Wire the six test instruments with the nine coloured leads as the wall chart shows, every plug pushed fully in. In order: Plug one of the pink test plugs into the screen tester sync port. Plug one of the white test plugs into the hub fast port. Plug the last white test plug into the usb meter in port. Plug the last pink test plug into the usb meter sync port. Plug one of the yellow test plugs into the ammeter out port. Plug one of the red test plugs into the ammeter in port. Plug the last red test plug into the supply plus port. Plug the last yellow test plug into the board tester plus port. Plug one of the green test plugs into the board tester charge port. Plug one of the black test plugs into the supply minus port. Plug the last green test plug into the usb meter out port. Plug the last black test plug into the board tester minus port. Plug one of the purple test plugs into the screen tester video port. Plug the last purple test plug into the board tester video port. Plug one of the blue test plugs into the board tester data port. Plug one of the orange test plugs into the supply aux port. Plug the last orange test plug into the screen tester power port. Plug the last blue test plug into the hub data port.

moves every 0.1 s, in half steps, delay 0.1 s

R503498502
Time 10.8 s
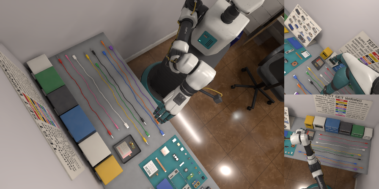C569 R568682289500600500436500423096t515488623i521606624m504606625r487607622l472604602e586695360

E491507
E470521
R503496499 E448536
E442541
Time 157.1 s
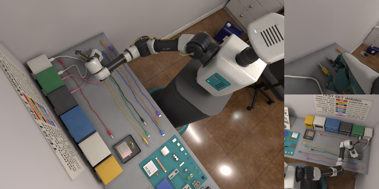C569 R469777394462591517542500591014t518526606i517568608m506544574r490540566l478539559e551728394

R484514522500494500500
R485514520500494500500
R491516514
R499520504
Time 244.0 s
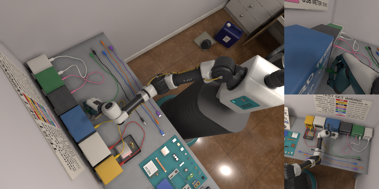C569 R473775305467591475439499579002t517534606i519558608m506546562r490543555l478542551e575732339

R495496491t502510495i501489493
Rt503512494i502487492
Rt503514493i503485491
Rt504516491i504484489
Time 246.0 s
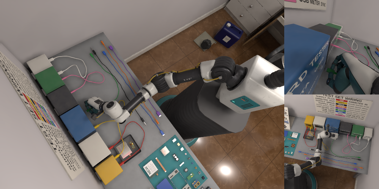C569 R475774306466591475439500580002t518534606i519558608m506546562r490543555l478542551e576733342

R495496497500502500500
R495496493
R495494493
R498496495
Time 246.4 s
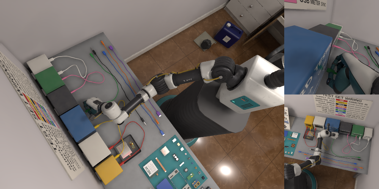C569 R473774305467591475440500580002t518534606i519558608m506546562r490543555l478542551e575732339

R499496493
R497496492t501509495i501491494m500499501
R495494491t501511494i501489493
Rt502513494i502487492
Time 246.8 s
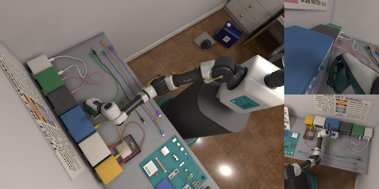C569 R473774305467591475441500581002t517534606i519558608m506545562r490543555l478542551e575732337

Rt503514493i503486491
Rt504516491i504484489
Ri504483489
Rt504517491
hold
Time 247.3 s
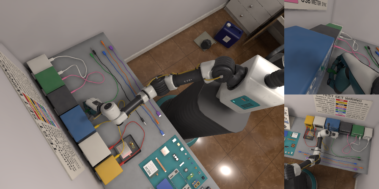C569 R473774304467591475441500581002t517534606i518558608m506545563r490543555l478542551e574732336

R498496490
R496494489
R493494492
R493494492
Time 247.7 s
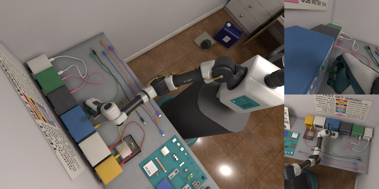C569 R472774304467591476441500581002t517534606i518558608m506545563r490543555l478542551e574732336

R495494487499500502500
R497494487
R494494490
R492494494
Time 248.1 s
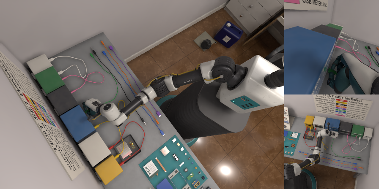C569 R472774303466591476441500581002t517534606i518558608m506545563r490543555l478542551e574731335

R491494491
R495494488
hold
hold
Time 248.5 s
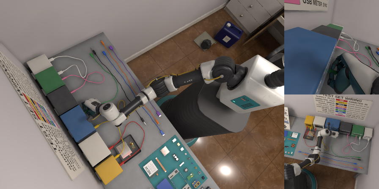C569 R471774303466591475441500581002t516535606i518558608m506545563r490543555l478542551e574731334

hold
hold
hold
hold
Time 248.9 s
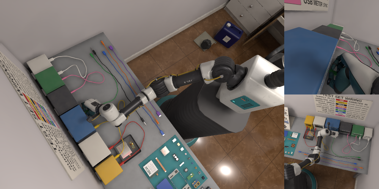C569 R471774303466591475441500581002t517535606i518558608m506545563r490543555l478542551e574731333

hold
R510496503
R520496510
R527496518t501515491i503485490
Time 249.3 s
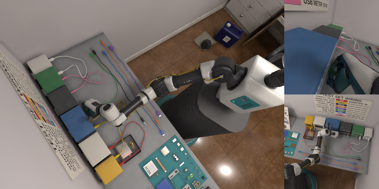C569 R472774303466591475441500581002t518534607i518558608m506545563r490543555l478542551e574731334

R530496521t501511493i502489493m500501499
R531494522t500507496i501493496
R528494520
R518496513
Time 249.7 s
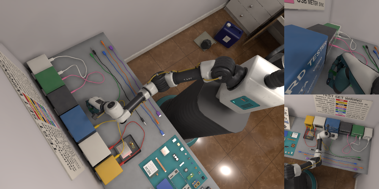C569 R477774307466591475441500581002t518534607i518558608m506546562r490543555l478542551e576733343

hold
hold
R503496499
hold
R515494510
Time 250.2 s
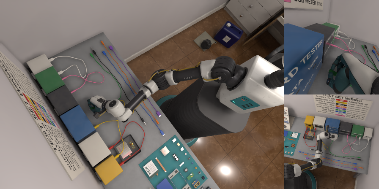C569 R478774308466591475441500581002t518534607i518558608m506546562r490543555l478542551e577733346

R540490528
R560486545
R570486552t500508495i502492495m500499501
R574488550t500510494i502490494
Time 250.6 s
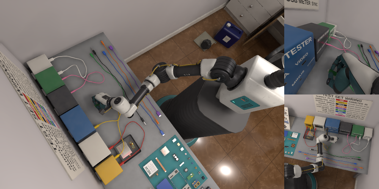C569 R486773314466591475441500581002t518534607i518558608m506546562r490543555l478542551e578733357

R580488546501504498500t500512493i502489493
R591490529499510497500t501514492i503487492
R603494504499520497500t501516491i503486491
R613500484500528500500t501518489i503484489
